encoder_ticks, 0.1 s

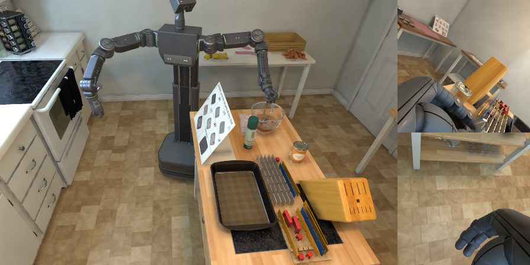R joints 95 42 -127 54 -60 62 124, 570 -394 982, -27 -44 -85, 43 74 -52, 30, tips 13 18 105, 20 60 105, 5 61 105, -8 34 55, -18 33 50. L joints 64 115 -109 101 94 32 85, 368 623 1102, 92 -34 -20, -34 -94 4, 0, tips 12 -33 104, 19 -41 104, 5 -42 105, -9 -36 47, -18 -36 43. Torso joints 832. Base. Camera 1678 447 1894, -75 -14 -64, -20 98 3
3127,2523,600,2668,1366,2759,3461,30,13,18,105,20,60,105,5,61,105,-8,34,55,-18,33,50,2781,3352,811,3196,3122,2417,3010,0,12,-33,104,19,-41,104,5,-42,105,-9,-36,47,-18,-36,43,832,0,0,2048

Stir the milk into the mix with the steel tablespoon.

3126,2522,601,2667,1366,2759,3461,30,13,18,105,20,60,105,5,60,106,-8,33,55,-18,33,50,2789,3354,814,3274,3236,2418,2869,0,18,-68,82,13,-18,89,3,-29,96,-9,-36,46,-18,-36,43,832,0,0,2048
